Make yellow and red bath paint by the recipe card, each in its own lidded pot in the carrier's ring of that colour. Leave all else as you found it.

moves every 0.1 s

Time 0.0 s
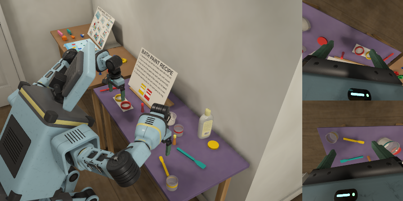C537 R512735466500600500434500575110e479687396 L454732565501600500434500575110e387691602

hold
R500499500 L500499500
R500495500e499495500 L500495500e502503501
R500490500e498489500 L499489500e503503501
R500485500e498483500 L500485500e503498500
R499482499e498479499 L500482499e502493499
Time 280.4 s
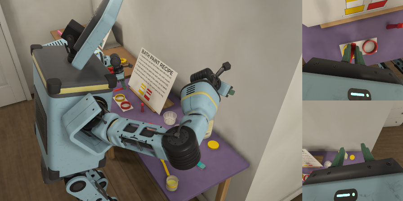C537 R583659477561557554566500425050e525638376 L462757619526596494510491401013e374702599

L529489455498508489500e503520486
L529489456499508489500e507524483
L529489456499508490500e509523484
L529489456498508490500e511520485
L529489455498508489500e514525480
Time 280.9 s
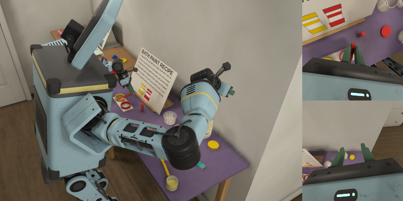C537 R583659477561557554566500425050e524637376 L478751595544589487493489401013e378713591

L529488455499508489500e519533470
L528489455499508490500e524537461
L529487456499508489500e527535455
L529488455499508489500e529531451
L528489455498508490500e527523457
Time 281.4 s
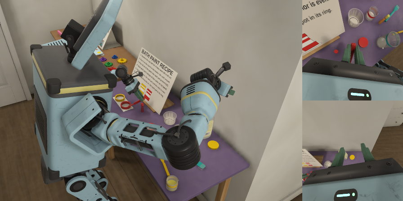C537 R583659477561557554566500425050e524637376 L494744570558578477475490404013e391731569

L528488455498508490500
L528488455499508489500
L528488456499508489500
L527488456499508489500
L527487455498507490500
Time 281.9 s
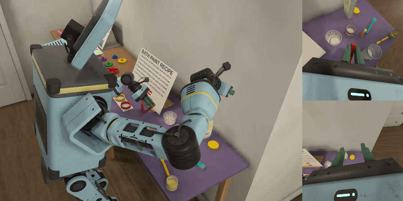C537 R583659477561557554566500425050e524637376 L509738545568565466459495409013e402736556

L527487455498507490500
L526488457499508490500e518502485
L521491464499507491500e514501489
L515492474499505493500
L508496486
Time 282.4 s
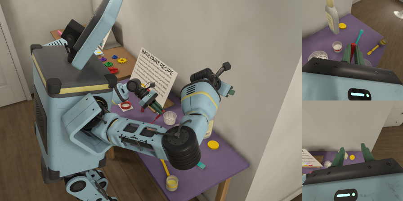C537 R583659477561557554566500425050e524637376 L521732526573553457449500414013e411737548

hold
L500500500
hold
hold
hold
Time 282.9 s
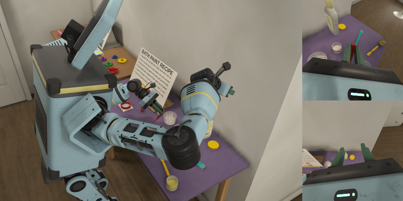C537 R583659477561557554566500425050e524637376 L521732526573553457449500414013e412737547

hold
L510501502497500494500
L521501505493501489500
L525501507491500487500
L526499508491500486500
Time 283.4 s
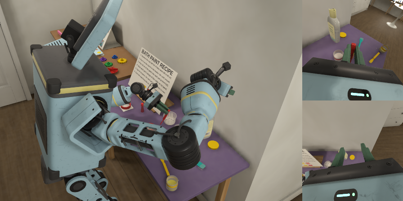C537 R583659477561557554566500425050e524637376 L530732528579537451448499415013e413737547

L526499507492500485500
L526499508492499485500
L525500508491499486500
L524501508491500486500
L520508507493499489500
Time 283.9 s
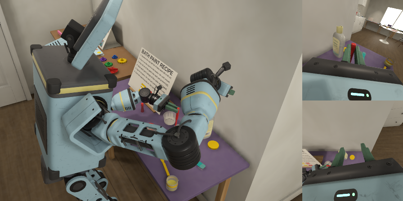C537 R583659477561557554566500425050e524637376 L542732532585509448448500415013e420735545

L514516505495499492500
L507522503498500495500
L502526501
L500527499
L501524499
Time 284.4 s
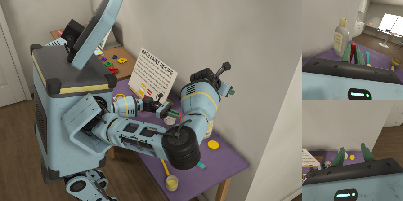C537 R583659477561557554566500425050e524637376 L546746533586500448448500414013e426734541

L507514496
L510504493
L500500495
L487500500
L483500509
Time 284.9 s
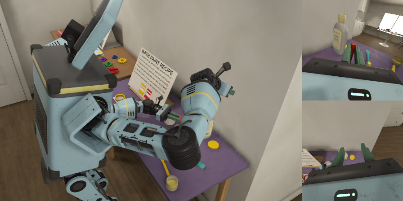C537 R583659477561557554566500425050e525637376 L545748532586500449449500414013e426734539

L489500513
L503500509
L514500501
L516500492
L511500487
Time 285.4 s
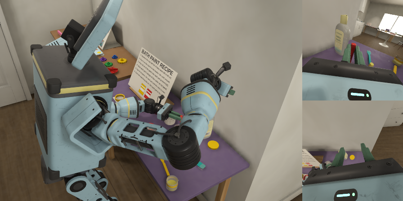C537 R583659477561557554566500425050e524637376 L548748534586500448448500414013e428733541

L498500491
L486500499
L483500508
L489499513
L503500509
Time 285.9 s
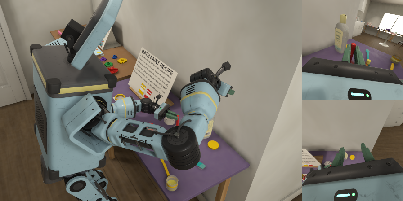C537 R583659477561557554566500425050e524637376 L544748535586500448448500414013e424735540

L514500501
L516500492
L511500487
L498500491
L486500499
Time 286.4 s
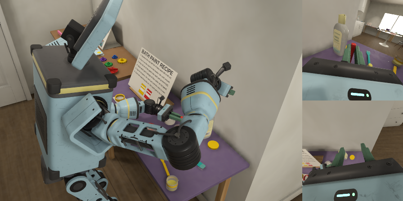C537 R583659477561557554566500425050e524637376 L547748532586500449449500414013e428733539

L483501508
L489500513
L503500509
L514500501
L516499492
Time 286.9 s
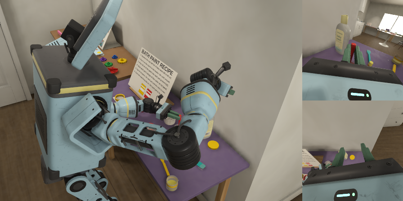C537 R583659477561557554566500425050e524637376 L547748535586500448448500414013e427733541

L511500487
L498500491
L486500499e483506501
L483500508
L489500513
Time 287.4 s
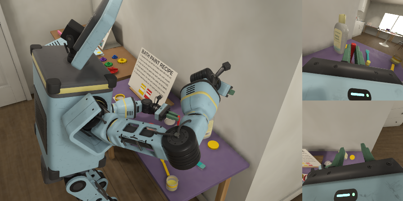C537 R583659477561557554566500425050e524637376 L544748533586500449449500414013e424735540

L502500509
L514500501
L517500492
L511500487
L497500491
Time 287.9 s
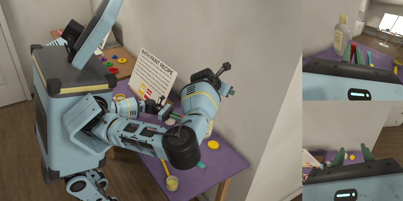C537 R583659477561557554566500425050e524637376 L549748532586500448448500414013e429733540

L486500499
L484500508
L489500513
L502500509
L514500501
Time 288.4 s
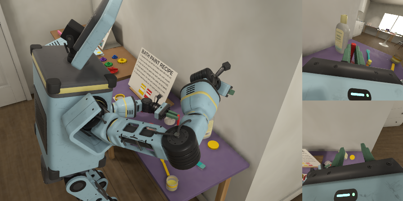C537 R583659477561557554566500425050e524637376 L545748535586500448448500414013e425734541

L517500492
L511500487
L497500491
L486500499
L484500508
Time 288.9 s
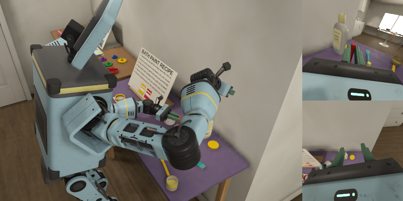C537 R583659477561557554566500425050e524637376 L545748532586500449449500414013e426734540

L489499513
L502500509
L514500501
L516500492
L511500487
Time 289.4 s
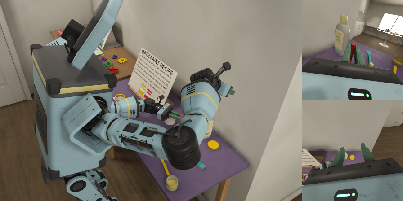C537 R583659477561557554566500425050e524637376 L549748533586500448448500414013e428733541

L498500491
L486500499
L483501508
L489500513
L503499509
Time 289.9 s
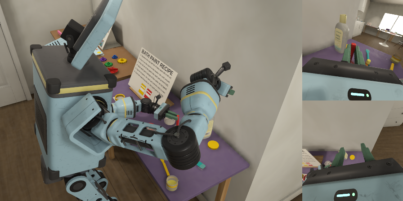C537 R583659477561557554566500425050e524637376 L543748535586500448448500414013e424735541

L515500501
L516500492
L510500487
L497500491
L486500499
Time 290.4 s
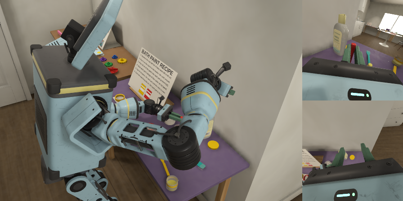C537 R583659477561557554566500425050e524637376 L547748532586500449449500414013e428733539

L484500508
L490499513
L503500509
L514500501
L516500492
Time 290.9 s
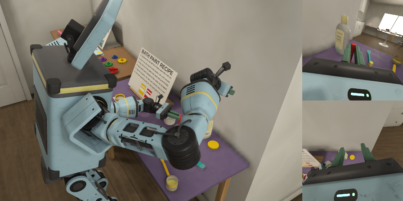C537 R583659477561557554566500425050e524637376 L547748535586500448448500414013e427733541

L512500487
L506500490
hold
hold
hold
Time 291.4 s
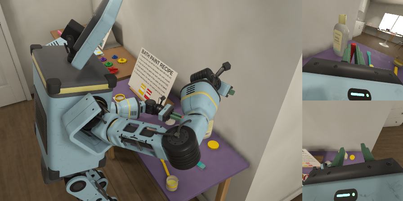C537 R583659477561557554566500425050e524637376 L550748531586500448448500414013e430732539

L491500501
L483500503
L483500508
L490500512
L503501509
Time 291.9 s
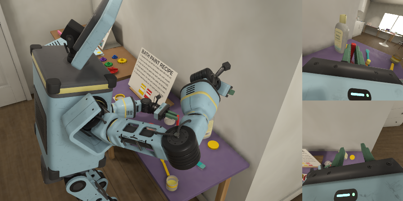C537 R583659477561557554566500425050e524637376 L544748535586500448448500414013e424735541

L515500501
L516499492
L510500487
L497500491
L486499499
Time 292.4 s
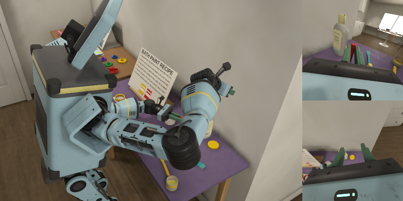C537 R583659477561557554566500425050e524637376 L547748531586500449449500414013e428733539

L484500508
L489500512
L501501506
L510500497
L509499495
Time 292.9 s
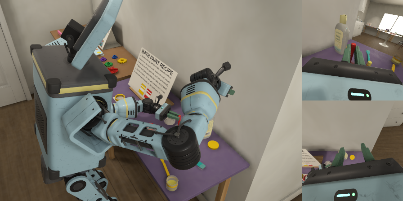C537 R583659477561557554566500425050e524637376 L546748534586500448448500414013e426734540

L503500498
hold
L500500500
L500498500
L500487500e495501506
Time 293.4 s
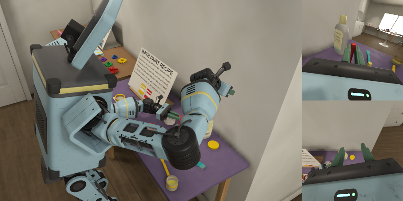C537 R583659477561557554566500425050e524637376 L546748533586500448448500414013e426734540

L500474500
L500465500
L498463502500500501500
L491468510500498504500
L483474521501497508500
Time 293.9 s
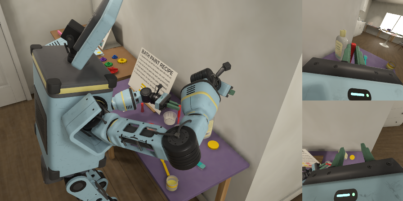C537 R583659477561557554566500425050e524637376 L544730537587504450450498413013e422734546

L475480531501496511500
L470485537501494514500
L467492539501493515500
L467497540501494515500
L466504541502494515500
